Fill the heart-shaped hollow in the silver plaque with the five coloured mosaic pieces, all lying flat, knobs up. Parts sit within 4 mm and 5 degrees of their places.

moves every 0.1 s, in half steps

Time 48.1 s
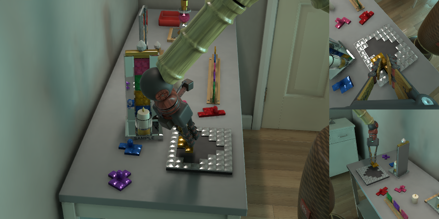C532 R518695523532586540578500437016e568559496

R496524491503504501500
R497532492
R498530497
R501520502
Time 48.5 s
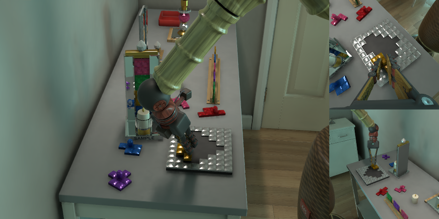C532 R517701522533585540577500436016e564563495

R503512501
R503506501
R503504501
R498504501
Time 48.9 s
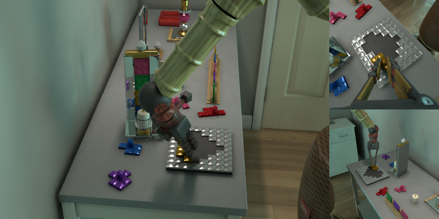C532 R517703522533585540577501436016e563565495

R497504499
hold
R500498500
hold
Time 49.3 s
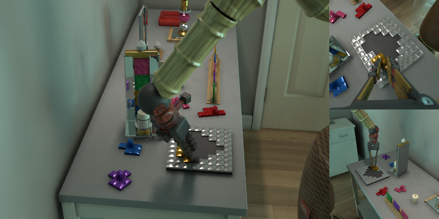C532 R517704522533585540577501436016e562565495

hold
R500498500498500501511
hold
hold
hold
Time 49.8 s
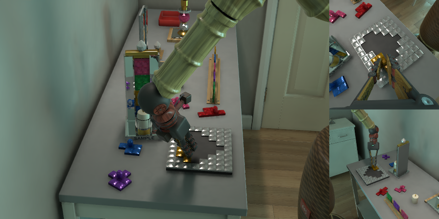C532 R517704522533585540577500436016e562565495

hold
hold
hold
hold
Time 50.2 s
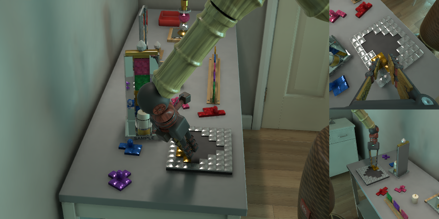C532 R516704522533586540577500436027e562565495

R503484501
R503458501
R495440503500496500533
R481446508500488500500
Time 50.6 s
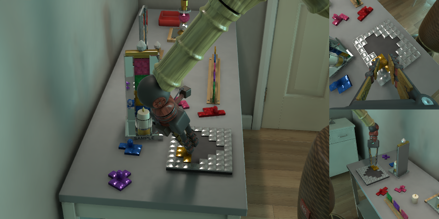C532 R516698522532586540577501437027e566562495

R458464516500480500500
R431480526500470500500
R414490532500464500500
R408494534500462500500
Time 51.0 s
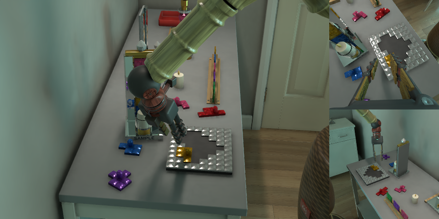C532 R503693527525586545588500452042e564563496

R408496534500462500500
R408496534501462502500
R410500534501462502500
R413504531499464503500
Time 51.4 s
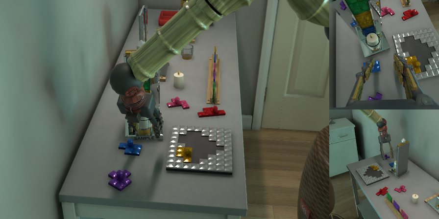C532 R484693533513586550597499476060e559568497

R431510526499470503500
R454516518501478502500
R479516509501486502500
hold
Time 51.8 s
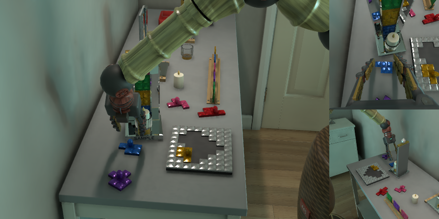C532 R473696537504586551600499492060e555573499

hold
R502496499
hold
R500500500500500500474
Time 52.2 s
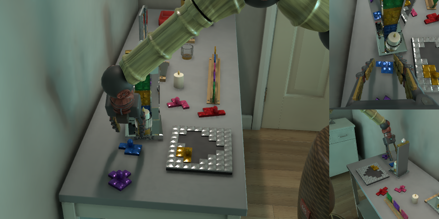C532 R473696537503586551600500493060e555573499

R502518496500498500500
R504536495
R504544495500498500500
R501536497
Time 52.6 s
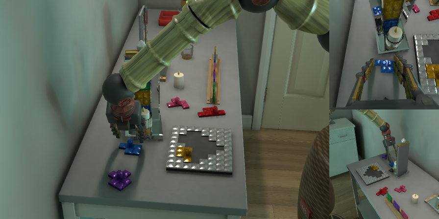C532 R473703537503586552600500494059e553576499

R502524499498500501460
R504514499500500500460
R503504501500500500460
R502500499500500500464
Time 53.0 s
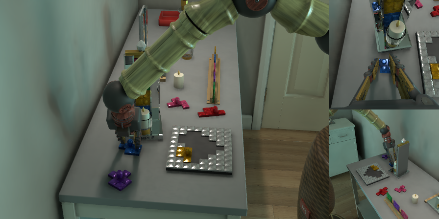C532 R473707536503586551600500494027e551579499

hold
hold
R503496501
hold
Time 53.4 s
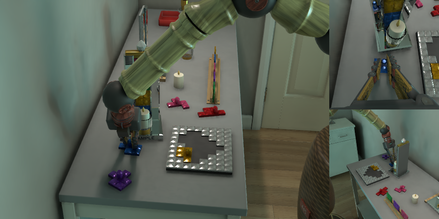C532 R473707536503586551600500494016e551579499

hold
hold
R504494499
hold
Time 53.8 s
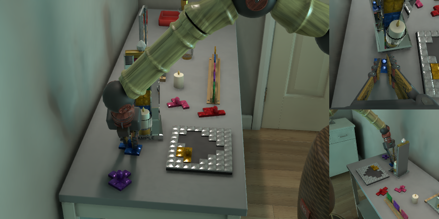C532 R473707536503586551600500494016e551578499

hold
R502498499
hold
R502482499
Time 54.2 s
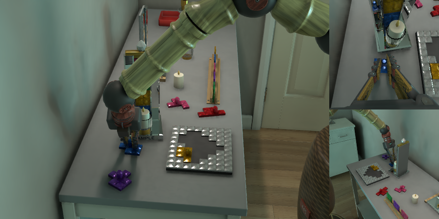C532 R474707536503586551600500494016e551579499

R502454499
R502444499500494500500
R503458498500486500500
R503474493500476500500
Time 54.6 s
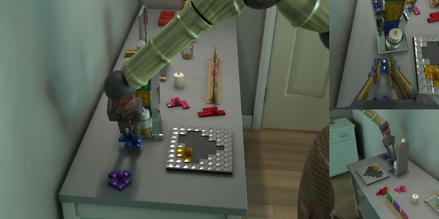C532 R474699536501586551600500499016e555573498

R502476489500466500500
R505474482500460500500
R509476480500460500500
R507478478500460500500
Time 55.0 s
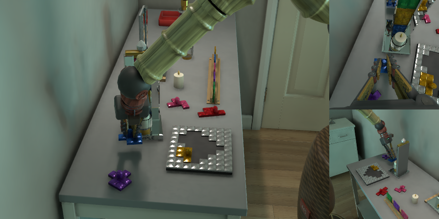C532 R474695533488586550597500524016e562565497

R506482477500458500500
R507486474500458500500
R509490473498458501500
R508494471498460501500
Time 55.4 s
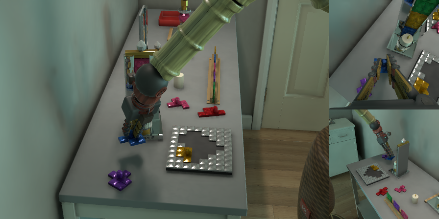C532 R475692528473585545586500551016e569559497

R510496472500460500500
R509496470500458500500
R510496472500458500500
R510498472500458500500
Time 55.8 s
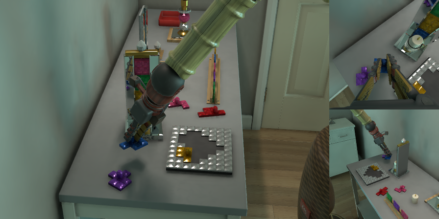C532 R477692522462585535567500574016e574555497

R510496472498460501500
R510496472498460501500
R510496472500458500500
R510498472500458500500
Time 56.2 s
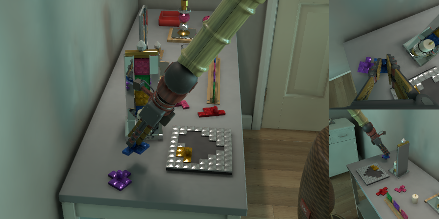C532 R479692516453585523543500590016e579552498

R509498470500458500500
R512498471498458501500
R512498471498458501500
R512498471498460501500
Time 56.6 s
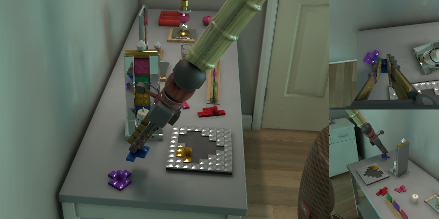C532 R480692510448585508515500599016e581551500

R510498472500460500500
R512498471500458500500
R512500471499458498500
R512498471499458498500
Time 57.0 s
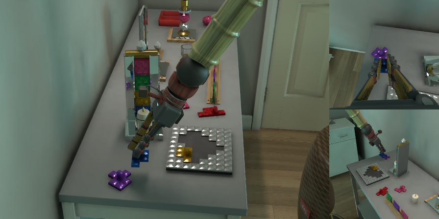C532 R482692504448585493486500599016e581549503

R512500471500458500500
R512500471498458501500
R512498471498460501500
R512496471500460500500
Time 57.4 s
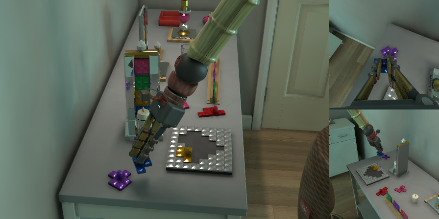C532 R484692498452585478458500591016e579549505

R510496472500458500500
R510496472500458500500
R512498471499458498500
R512498471499458498500
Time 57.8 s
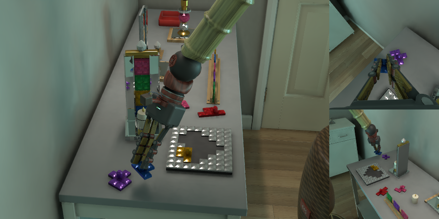C532 R486692492461585466434500575016e577551506

R512498471500460500500
R512498471500460500500
R511496469500458500500
R512496471500458500500
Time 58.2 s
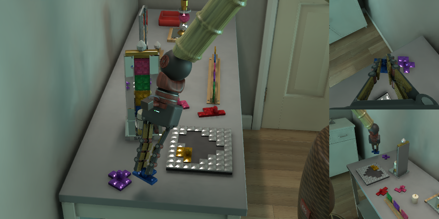C532 R488692486473586456415500553016e574553507

R510496472500458500500
R513496472500460500500
R512498471500458500500
R512498471498460501500
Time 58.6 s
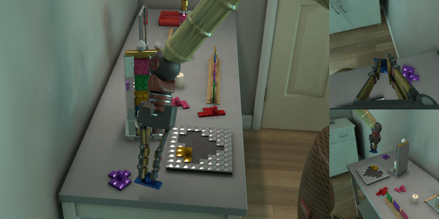C532 R490692481487586451403500526016e570556506

R511496474500462500500
R510496479500468500500
R506496484500476500500
R505498490497486499500
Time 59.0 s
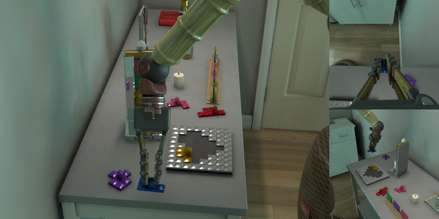C532 R492692476498586449400500503016e567559504

R504496495498494501500
hold
hold
hold
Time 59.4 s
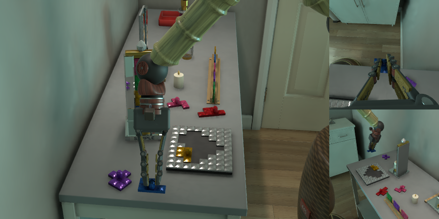C532 R492692476500586448400500500016e567559504

hold
hold
R500498500
hold
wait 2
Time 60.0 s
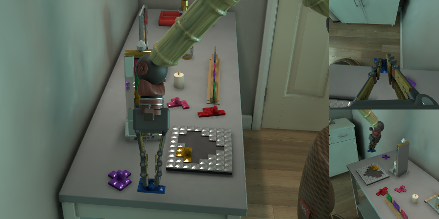C532 R492693476500586448400500500016e566559504

R502496499 B499498500
B495493500
B490485500
R503494505500500500500 B484476500
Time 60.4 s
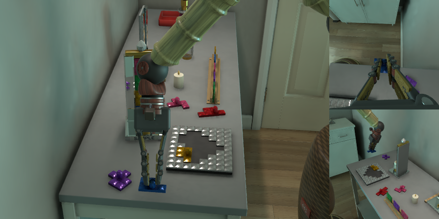C532 R493693478500586449400500500016e568559507

B479467500
B474460500
B470455499
B467451499
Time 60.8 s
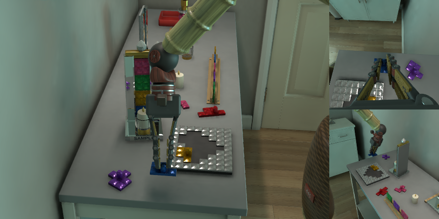C532 R501692495500586449400500500016e576559523

B465448499
B464446500
B464446500
B465447500
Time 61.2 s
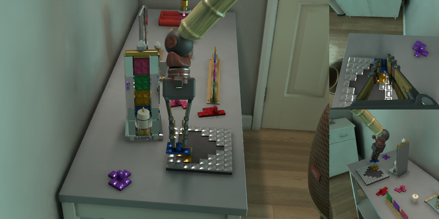C532 R512692519500586449400500501016e587559547

R502498499 B466449499
B469453499
B473459499
B477466500
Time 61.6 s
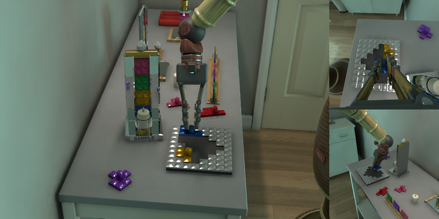C532 R522692540499586448400500501016e596559568

B482474500
B488482500
B494490500
hold
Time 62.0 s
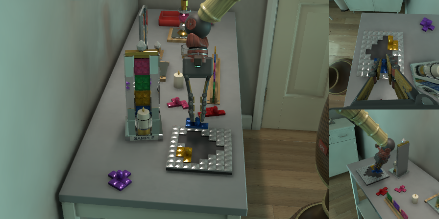C532 R526692549499586449400500501016e600559576

hold
hold
hold
R504496502
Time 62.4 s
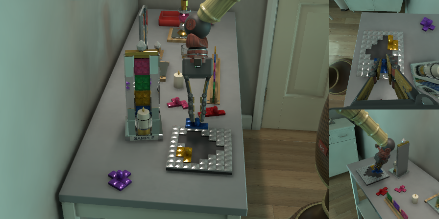C532 R526693548500586449400500501016e601559576

R506502498498498501500
R507508496
R507516496499498503500
R504522499501498502500
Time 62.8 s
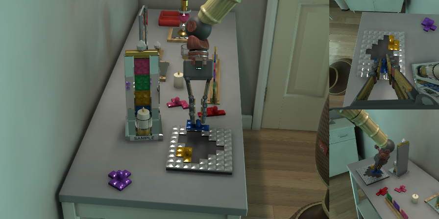C532 R526695548499586448400499500016e600560576

R503528501
R501532502
R503526501
R503516501
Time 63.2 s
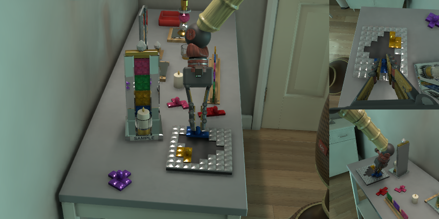C532 R526701548500586448400499499016e597564577

R502504499
R503502501
R503504501
R502506503
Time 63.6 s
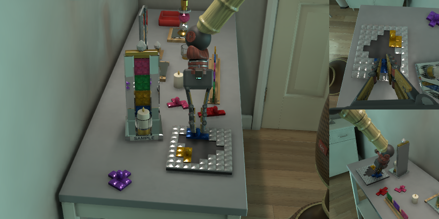C532 R526703548500586449400499499016e596564577

hold
hold
hold
R502496503500500500511
hold
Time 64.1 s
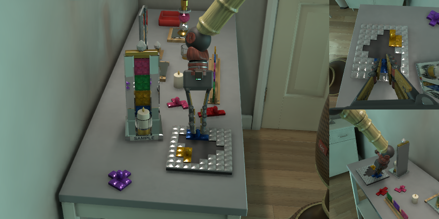C532 R526703548499585448400499499016e595565577

hold
hold
hold
R503496501
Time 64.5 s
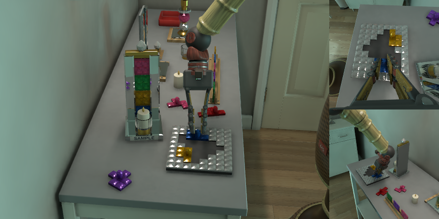C532 R526703549500585448400499500023e595565577

hold
hold
R502492499
R502470499
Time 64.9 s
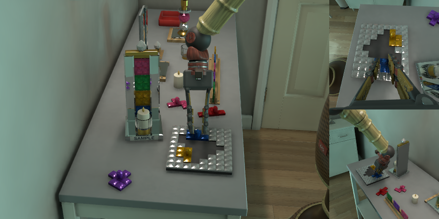C532 R526703549500586448400499499027e596565577

R502446503500500500533
R509442518
R518454538501502502500
R530474569502504499500
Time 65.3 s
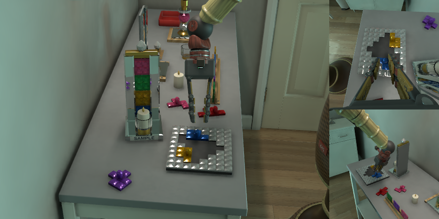C532 R528694552499586449400499500027e601559578

R537484593502504499500
R543494606502504499500
R543496606502506499500
R541504600503506498500
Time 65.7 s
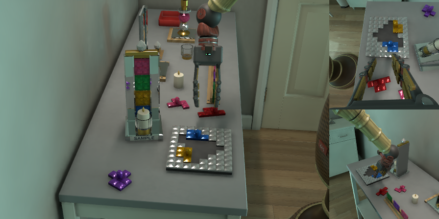C532 R536692572497586449400499504053e607556588

R539510589503504498500
R529516567
R520518542502502499500
R509512518
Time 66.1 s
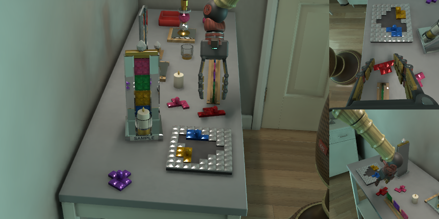C532 R541695587497587450400500506060e609557596

hold
hold
hold
hold
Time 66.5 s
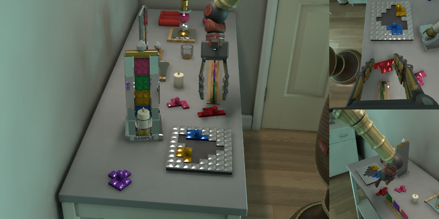C532 R542696587497587451400500506060e608557596

R509516503501496502474
R517536508501494502500
R518546505
R508538502
